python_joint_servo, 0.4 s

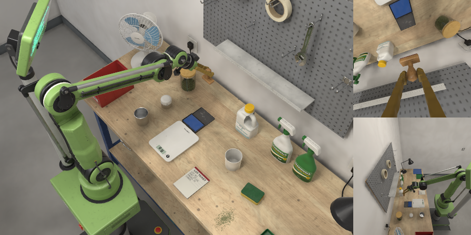R joints -1 -4 111 -8 48 13, 713 -18 362, 65 -10 -75, 16 99 1, 27. Torso joints 299. Camera -218 -997 1760, 36 49 -79, 76 -64 -5
arm.servo_j([-0.014, -0.075, 1.932, -0.146, 0.846, 0.234])
arm.gripper.move(0.027)
torso.move(0.299)

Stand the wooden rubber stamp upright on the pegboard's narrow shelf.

arm.servo_j([0.103, -0.047, 1.779, -0.052, 0.826, 0.085])
arm.gripper.move(0.016)
